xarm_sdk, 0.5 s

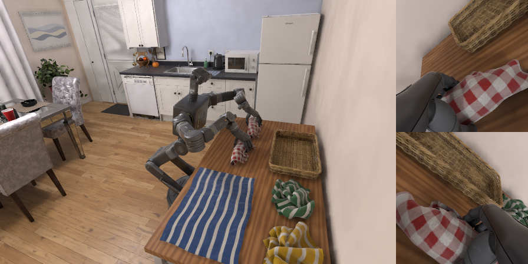R 456 -174 918, 0 0 -100, 100 -7 0, 72, tips 16 -8 124, 21 79 125, 4 78 125, -13 76 122, -28 90 109. L 456 166 918, 0 0 -100, -100 -5 0, 69, tips 16 -11 125, 21 -98 126, 4 -93 125, -12 -90 122, -28 -92 108. Base. Camera 668 -1328 1674, -36 80 -48, 92 38 -6
right.set_servo_cartesian([455.6, -173.9, 918.0, 180.0, -0.1, 86.3])
right.set_gripper_position(634)
right.move_thumb(15.8, -8.3, 123.6)
right.move_index(21.2, 79.1, 125.2)
right.move_middle(4.4, 77.5, 125.0)
right.move_ring(-12.8, 75.5, 122.3)
right.move_little(-27.7, 90.4, 108.8)
left.set_servo_cartesian([455.8, 165.8, 917.8, 180.0, 0.2, -86.9])
left.set_gripper_position(613)
left.move_thumb(15.9, -11.2, 124.6)
left.move_index(20.8, -98.0, 126.3)
left.move_middle(4.1, -92.9, 125.5)
left.move_ring(-12.1, -90.3, 122.0)
left.move_little(-27.8, -91.9, 107.9)
base.move(0.0, 0.0, 0.0)

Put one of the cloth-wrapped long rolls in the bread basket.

right.set_servo_cartesian([455.4, -174.4, 918.0, 180.0, -0.2, 86.3])
right.set_gripper_position(505)
right.move_thumb(15.5, 4.3, 125.8)
right.move_index(21.0, 72.3, 124.5)
right.move_middle(4.4, 76.7, 124.8)
right.move_ring(-12.5, 72.6, 121.8)
right.move_little(-27.6, 90.5, 108.9)
left.set_servo_cartesian([456.0, 165.3, 918.2, 180.0, 0.2, -86.9])
left.set_gripper_position(481)
left.move_thumb(15.6, -18.3, 124.3)
left.move_middle(4.5, -85.9, 125.2)
left.move_ring(-12.1, -90.0, 122.0)
left.move_little(-27.9, -92.0, 107.9)
base.move(11.8, -18.1, -0.1)
